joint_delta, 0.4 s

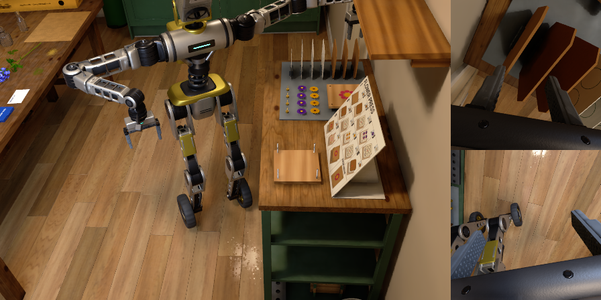R joints 95 89 -103 131 -95 84 -138, 300 -340 124, 0 0 -100, 0 -100 0, 110. L joints 74 106 -70 45 90 -98 -68, 118 764 212, -1 -3 -100, -14 -99 4, 52. Torso joints 461. Base. Camera 1704 -466 1253, -71 23 -67, 37 92 -8

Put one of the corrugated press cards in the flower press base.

R501501501501500501501500 L472427572375439496240500
